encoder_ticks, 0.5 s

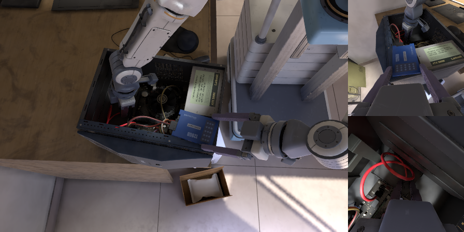R joints 73 71 72 -2 21 -4, 454 -754 27, 7 -27 -96, -92 -39 4, 19. L joints -55 75 44 61 45 -93, 563 -484 182, -25 -73 -64, -95 32 0, 69. Torso joints 816. Camera 721 -540 728, -34 -6 -94, -5 100 -5
2876,2852,2867,2029,2288,1998,19,1421,2902,2544,2742,2561,991,69,816

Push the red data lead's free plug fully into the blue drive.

2882,2909,2714,2067,2444,1958,19,1421,2903,2543,2742,2561,992,59,816
